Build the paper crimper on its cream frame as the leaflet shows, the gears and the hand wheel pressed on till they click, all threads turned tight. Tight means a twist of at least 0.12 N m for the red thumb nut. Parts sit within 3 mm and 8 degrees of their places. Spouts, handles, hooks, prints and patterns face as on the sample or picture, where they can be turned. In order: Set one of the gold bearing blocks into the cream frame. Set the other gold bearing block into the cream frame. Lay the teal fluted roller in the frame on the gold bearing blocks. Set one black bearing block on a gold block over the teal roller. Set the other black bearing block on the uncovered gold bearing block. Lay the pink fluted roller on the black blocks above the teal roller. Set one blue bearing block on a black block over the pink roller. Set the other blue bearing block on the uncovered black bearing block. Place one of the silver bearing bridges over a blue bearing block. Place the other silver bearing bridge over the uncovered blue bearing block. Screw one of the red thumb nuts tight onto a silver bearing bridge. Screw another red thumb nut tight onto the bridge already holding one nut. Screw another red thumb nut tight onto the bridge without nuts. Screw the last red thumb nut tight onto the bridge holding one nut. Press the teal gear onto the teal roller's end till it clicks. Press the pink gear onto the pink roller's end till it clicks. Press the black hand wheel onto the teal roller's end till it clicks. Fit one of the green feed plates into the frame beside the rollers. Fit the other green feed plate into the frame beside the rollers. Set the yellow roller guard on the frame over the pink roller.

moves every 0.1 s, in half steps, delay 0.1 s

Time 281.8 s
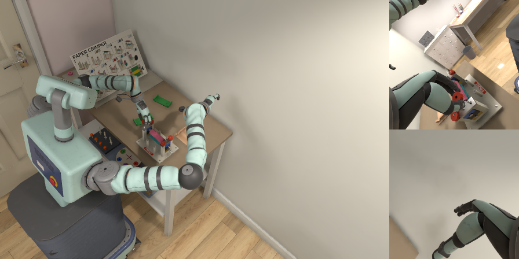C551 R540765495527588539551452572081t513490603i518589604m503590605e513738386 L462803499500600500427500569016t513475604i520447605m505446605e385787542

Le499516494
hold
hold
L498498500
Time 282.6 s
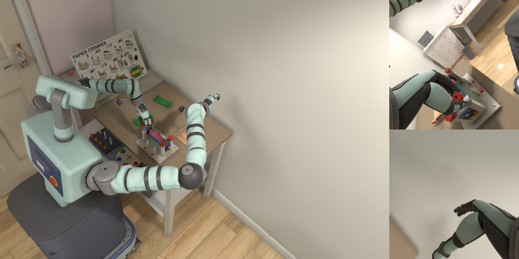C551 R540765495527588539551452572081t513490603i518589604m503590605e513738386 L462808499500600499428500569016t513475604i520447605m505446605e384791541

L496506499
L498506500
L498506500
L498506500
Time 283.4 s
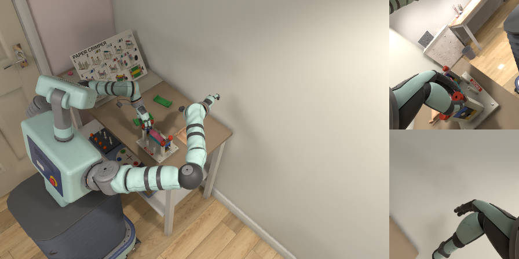C551 R540765495527588539551452572081t513490603i518589604m503590605e513738386 L462811499501600499428501569016t513475604i520447605m505446605e383794540

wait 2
Lt500494499i500502500m500503500
Lt499500500i500501500m500501500
Lt500501500i500499500m500499500
Lt500502500i500498500m500498500
Lt500502500i500497500m500498500
Lt500502500i500497500m500497500
Lt500505500i500495500m500495500
hold
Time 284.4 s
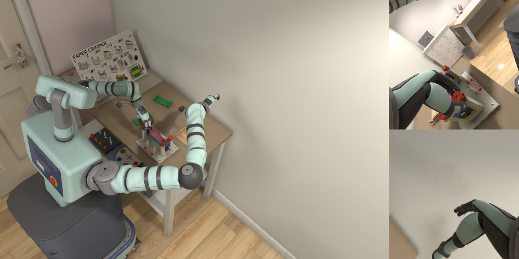C551 R540765495527588539551452572081t513490603i518589604m503590605e513738386 L462812499501600499428501569022t513478604i520444605m505444605e383794540

Lt499503500i500496500
hold
Lm500499500
hold
L501498496
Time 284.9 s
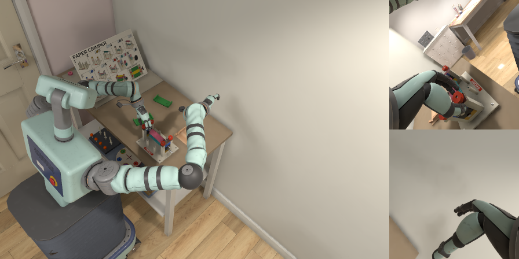C551 R540765495527588539551452572081t513490603i518589604m503590605e513738386 L462812499501600499428501569031t513482604i520439605m505439605e383794540

L506500491502500500500
L513500494
L522498500
L525498496
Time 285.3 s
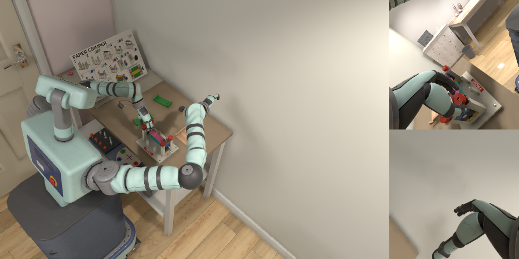C551 R540765495528588539551452572081t513490603i518589604m503590605e513738386 L465812498500600500428500569034t513485605i520439605m505439605e386793539

L525498484
L519498473t501495500
L504498466t503494500
L487496469t506493500
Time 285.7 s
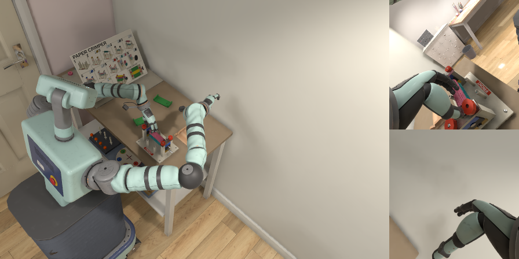C551 R540765495527588539551452572081t513490603i518589604m503590605e513738386 L470812495500600500428500569033t508485604i520439605m505439605e390793537

L473496479t508496500
L466498496t508501500
L467498515500500500500
L477498529t502505500
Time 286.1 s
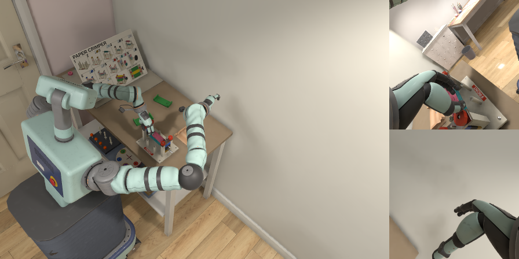C551 R540765495528588539551452572081t513490603i518589604m503590605e513738386 L465812492500600500428500569025t516476604i520439605m505439605e388794538

L492498533t499506501
L508498526t497506501
L522498516t495504501e515504492
L526498500t494501500
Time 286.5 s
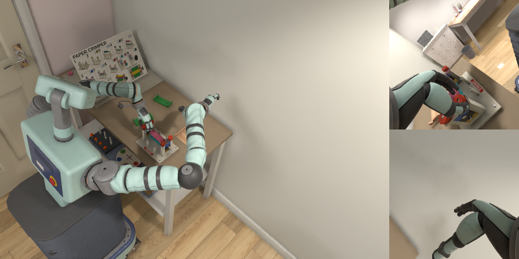C551 R540765495528588539551452572081t513490603i518589604m503590605e513738386 L464812498500600500428500569034t518485605i520439605m505439605e385793540

L527496484t494498500
L519496473t496495499
L504496464t500492499
L487496467t503492499
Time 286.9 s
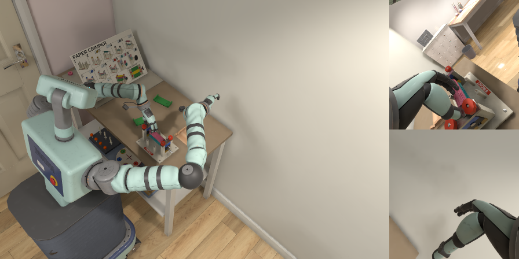C551 R540765495527588539551452572081t513490603i518589604m503590605e513738386 L470812496500600500428500569036t507487604i520439605m505439605e390793537

L473496479t507494500
L464498496t509499501
L465498514t508504502
L477500527t505507502
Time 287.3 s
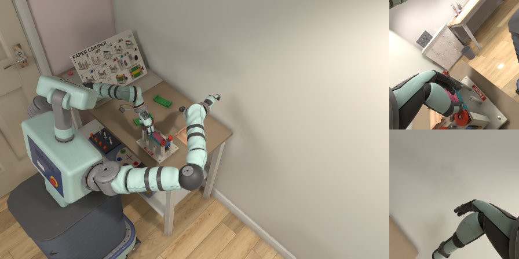C551 R540765495528588539551452572081t513490603i518589604m503590605e513738386 L464812493500600500428500569024t515475603i520439605m505439605e387793539

L492500533t501508502
L508498528t498507501
L522498516t494506500
L526498500t493502500
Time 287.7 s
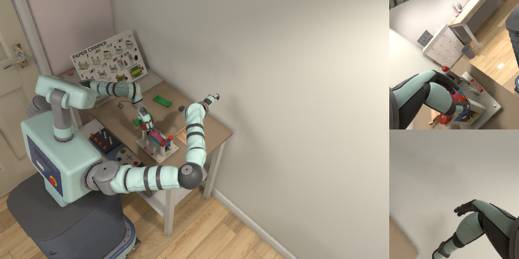C551 R540765495528588539551452572081t513490603i518589604m503590605e513738386 L464812498500600500428500569033t519485605i520439605m505439605e385793540

L527498484t494499499
L519498473t496495499e525506484
L504496466t499493499e516510487
L487496467t503491500
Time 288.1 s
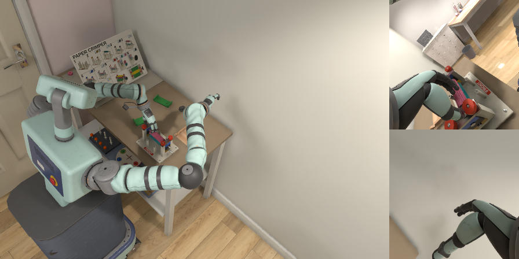C551 R540765495527588539551452572081t513490603i518589604m503590605e513738386 L470812496500600500428500569037t507488604i520439605m505439605e390793537

L473496477t506494500
L464496496t509498501
L465498514t507502501
L475500528t505506502
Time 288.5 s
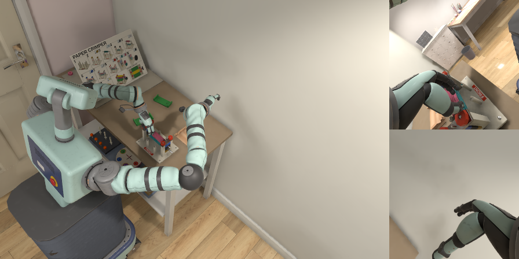C551 R540765495527588539551452572081t513490603i518589604m503590605e513738386 L465812492500600500428500569024t513475603i520439605m505439605e389794538

L490500533t501508502
L508498528t498508501
L522498516t495507500
L528498501t493503500
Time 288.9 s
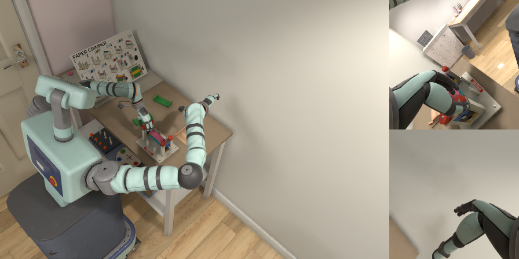C551 R540765495528588539551452572081t513490603i518589604m503590605e513738386 L465812498500600500428500569035t518486605i520439605m505439605e386793539

L527498484t494499500
L517496472t496495500
L504496466t499492499
L489496468t503491499
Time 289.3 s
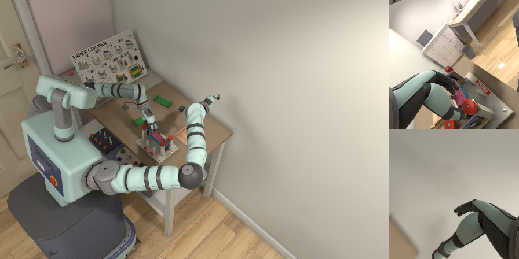C551 R540765495527588539551452572081t513490603i518589604m503590605e513738386 L469812496500600500428500569038t506490605i520439605m505439605e390793538

L473496477t507492500
L465496494t509497500
L465498514t508502501
L475500526t505506501e477510506
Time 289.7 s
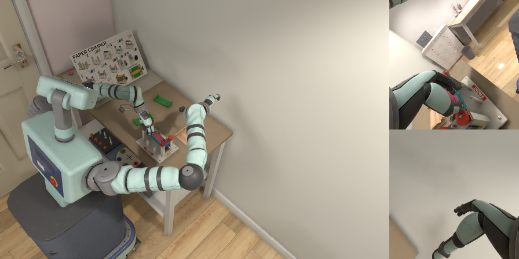C551 R540765495528588539551452572081t513490603i518589604m503590605e513738386 L464812493500600500428500569023t515474603i520439605m505439605e387793539

L490500533t501508502
L508500528t498509502
L521498518t494508501
L528498505t493507501
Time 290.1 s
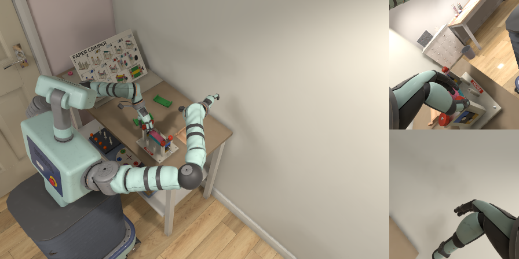C551 R540765495528588539551452572081t513490603i518589604m503590605e513738386 L465812497500600500428500569032t526483604i520439605m505439605e386794539

L530500493t488504501
L523500482
L512500476t482492500
L498500477t481485500
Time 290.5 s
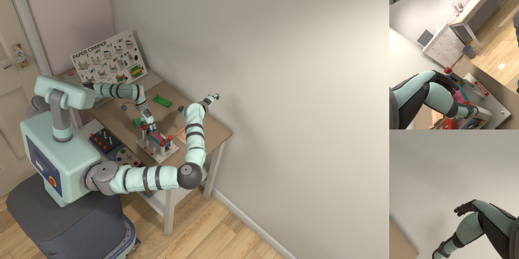C551 R539765495528588539550452572081t513490603i518589604m503590605e513738387 L468812495500600500427500569048t528499604i520439605m505439605e390793537

L483498481t482479499
L477498494t484475498
L476498508t485473496
L483498519t488474496
